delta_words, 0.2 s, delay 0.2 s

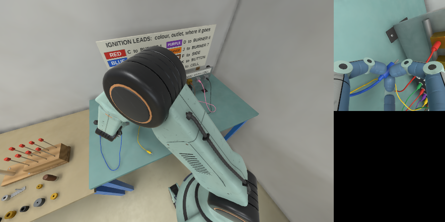R -292 579 376, -25 74 63, 61 -39 69, 8, tips 0 -14 132, 8 4 130, -12 7 132. Base. Camera 1547, 0 78 62, 100 0 0

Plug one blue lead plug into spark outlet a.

R right 71 down 4 away 37 tipaway 2 ccw 1 tipleft 1 close 8t500505497i501500501m507493493 B500500500
